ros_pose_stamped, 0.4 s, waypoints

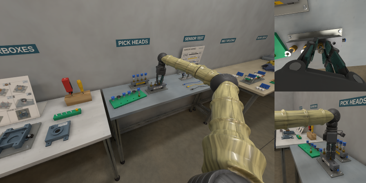R 797 -678 949, 1 0 -100, -49 -87 0, 24. Camera 128 -46 1424, 72 -41 -55, -50 -87 0
pose: {position: {x: 0.7965, y: -0.6775, z: 0.9491}, orientation: {x: -0.967, y: 0.255, z: -0.002, w: 0.002}}
gripper: {position: 0.0242}

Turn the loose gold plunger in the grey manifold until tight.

pose: {position: {x: 0.7965, y: -0.6787, z: 0.9488}, orientation: {x: -0.975, y: 0.224, z: -0.001, w: 0.003}}
gripper: {position: 0.0003}
